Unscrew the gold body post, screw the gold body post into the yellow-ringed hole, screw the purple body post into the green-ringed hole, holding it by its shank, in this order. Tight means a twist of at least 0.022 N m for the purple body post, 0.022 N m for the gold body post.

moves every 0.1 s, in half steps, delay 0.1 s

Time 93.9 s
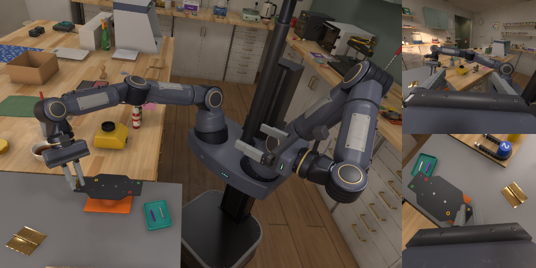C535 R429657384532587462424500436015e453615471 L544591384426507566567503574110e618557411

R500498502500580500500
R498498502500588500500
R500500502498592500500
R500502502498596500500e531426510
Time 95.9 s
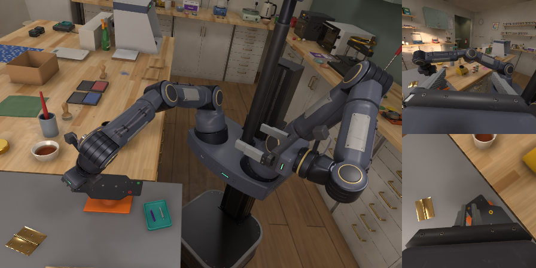C535 R428657385457587525549500587012e480605444 L544591385426507566567503574110e618557411

hold
R498502502500482500500
R498502500500460500500
R498502500498436500500e460434572
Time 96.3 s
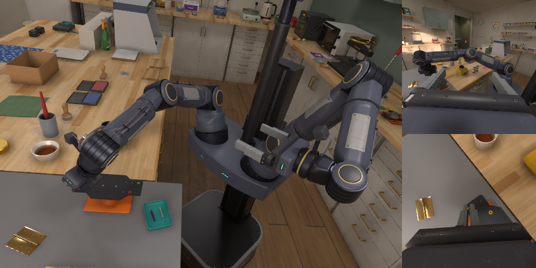C535 R428656385455587523544499590004e480603446 L544591384426507566567503574110e618557411

R498502498498418500500
R498502498500406500500
R498502498500406500500
R498502498500406500500
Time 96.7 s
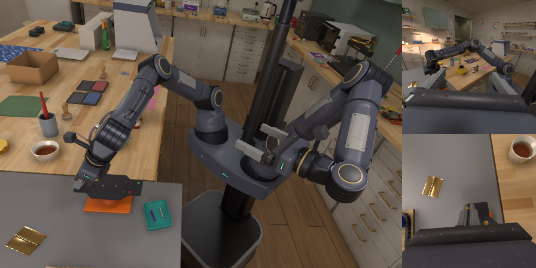C535 R428656385450587494488500599004e471589463 L544591385426507567567503574110e618557411

R501502496500404500500e451500580
R501502496500404502500
R503502496500404502500
R503502496500406502500e446554551
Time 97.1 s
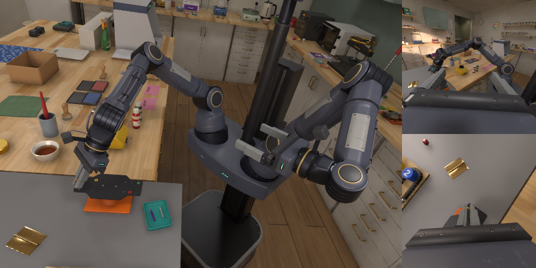C535 R428656385467587464427500568005e461588481 L544591385426507566567503574110e618557411

R503502496500406502500
R503502496498404500500
R503502496498404502500
R505502497498404502500
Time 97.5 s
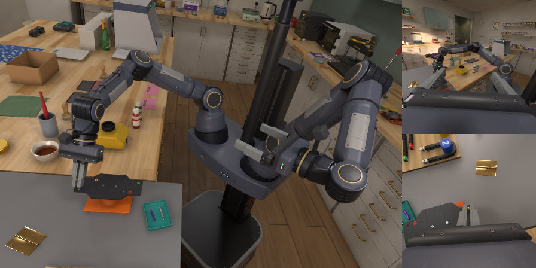C535 R428656384498587451400501505005e451601488 L544591385426507566567503574110e618557411

R504502499498410502500
R504502499498422502500
R502502498498442502510
R502502498498468502500
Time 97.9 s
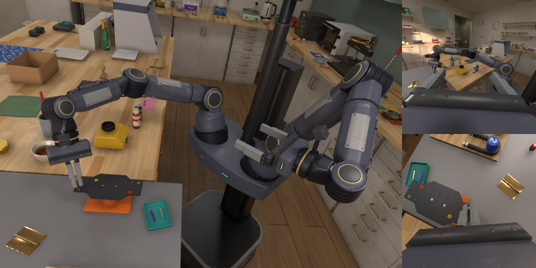C535 R429656384527587458415501448005e452614475 L543591385426507566567503574110e618557411

R502502498
R502502500498498500500
hold
hold
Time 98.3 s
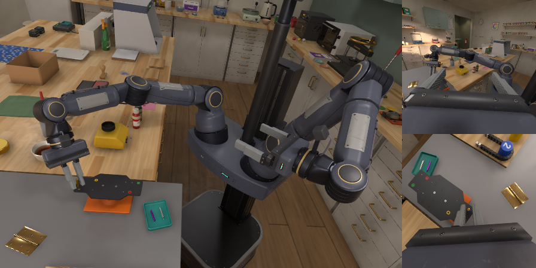C535 R429657384534587464427500431015e454616469 L544591385426507566567503574110e618557411

R500500500500520502500e482496533
R500500500500542500500
R498500502500564500500
R498500502500580500500
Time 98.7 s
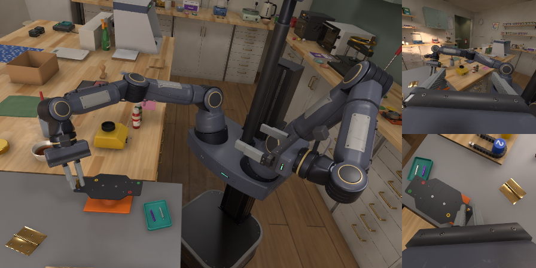C535 R429657384528587459418500443015e451615475 L544591385426507566567503574110e618557411

R500500502498592500500
R500500502498592500500e517428538
R500500502500594500500
R500500502500594500500
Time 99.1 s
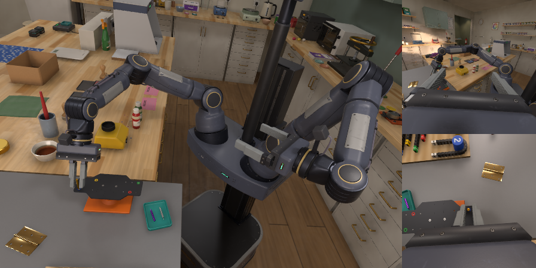C535 R428657384498587450400500504015e451601488 L544591385426507567567503574110e618557411

R500500502500596500500e550440458
R497500504498596498500
R497500504498594500500
R499498504500594500500
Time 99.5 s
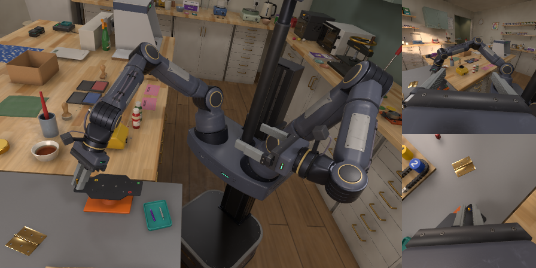C535 R428657384466587464427500569015e462588480 L544591385426507567567503574110e618557411

R501500504500596500500
R501502504500596500500e541530412
R501502504500596500500
R501502504500594500500
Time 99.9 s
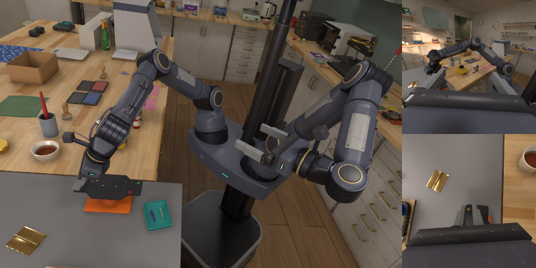C535 R427656385450587494488500599015e472589463 L544591385426507566567503574110e618557411

R503502505500578500500
R503502505500556500485
R501500504500530500500
hold
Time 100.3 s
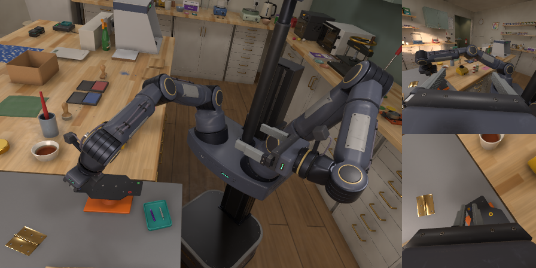C535 R428657385456587522545500589015e479603446 L544591385426507566567503574110e618557411

hold
R500500502500498502500
R498500500500482502500
R498500500500462500500
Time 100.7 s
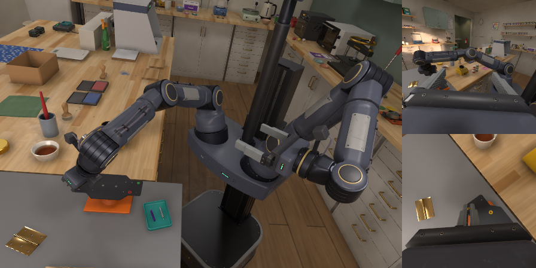C535 R428657385456587524548500588004e480604445 L544591385426507566567503574110e618557411

R498500500500436500500e465436569
R498500498500416500500
R498500498500406500500
R498500498500406500500
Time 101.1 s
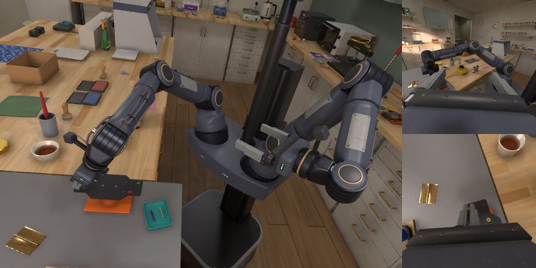C535 R428657385450587504507500600005e474592458 L544591385426507567567503574110e618557411

R501500496500406500500e456480585
R501502496500404502500
R503502496500406502500
R503500496500406502500e445536565
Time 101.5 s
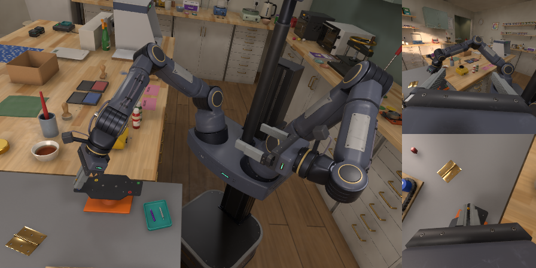C535 R428657385460587470440500580005e465586477 L544591385426507567567503574110e618557411

R503500496500406500500
R503500496500406500500
R505500497498404502500
R504500499498404502500
